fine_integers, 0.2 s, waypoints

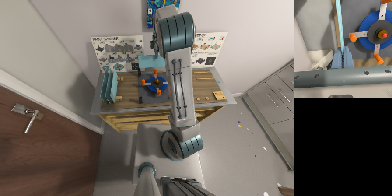R 625 116 194, 0 0 -100, -99 -12 0, 3. Base. Camera -9 154 660, 51 3 -86, 5 -100 0
62515,11641,19362,23522,-20805,49,335,0,0,0

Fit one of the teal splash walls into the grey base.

62530,11655,18789,23526,-20802,46,0,-1,1,4
